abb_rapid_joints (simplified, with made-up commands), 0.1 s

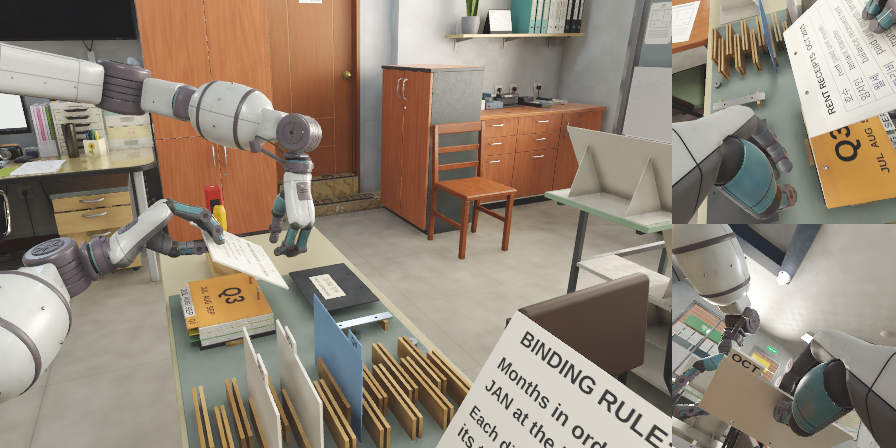R joints 47 15 -88 111 -60 -72 87, 536 247 1018, 84 30 -45, 43 16 89, 0, tips 21 48 152, 33 66 154, 10 66 154. L joints 77 58 -80 79 93 -77 -32, 637 441 932, -43 29 -86, -47 73 49, 18, tips 21 -39 153, 30 -77 154, 6 -77 155. Torso joints 559. Base. Camera 751 -590 1351, 2 94 -34, 100 -2 -2
T_ROB_R: MoveAbsJ [46.8,14.9,-88.0,110.7,-60.1,-71.5,86.9], v10, fine, tool0;
T_ROB_R: g_MoveTo 0.0;
T_ROB_R: Set_thumb [21.5,47.8,152.5];
T_ROB_R: Set_index [32.9,66.0,154.5];
T_ROB_R: Set_middle [9.7,66.3,153.8];
T_ROB_L: MoveAbsJ [76.6,57.6,-80.3,78.9,92.7,-77.5,-32.3], v10, fine, tool0;
T_ROB_L: g_MoveTo 17.6;
T_ROB_L: Set_thumb [21.0,-39.1,153.4];
T_ROB_L: Set_index [29.7,-77.1,154.1];
T_ROB_L: Set_middle [6.0,-76.9,154.8];
Set_torso [559.3];
Set_base [0.0,0.0,0.0];

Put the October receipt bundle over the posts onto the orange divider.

T_ROB_R: MoveAbsJ [44.2,11.9,-92.6,102.8,-75.3,-73.4,95.8], v400, fine, tool0;
T_ROB_R: Set_thumb [24.5,72.3,142.4];
T_ROB_R: Set_index [30.9,53.4,149.3];
T_ROB_R: Set_middle [8.1,55.9,147.9];
T_ROB_L: MoveAbsJ [76.6,57.7,-80.3,78.9,92.7,-77.5,-32.3], v10, fine, tool0;
T_ROB_L: Set_thumb [21.4,-38.5,152.9];
T_ROB_L: Set_index [29.6,-77.3,154.1];
T_ROB_L: Set_middle [6.0,-77.6,154.3];
Set_base [-0.1,0.0,0.0];
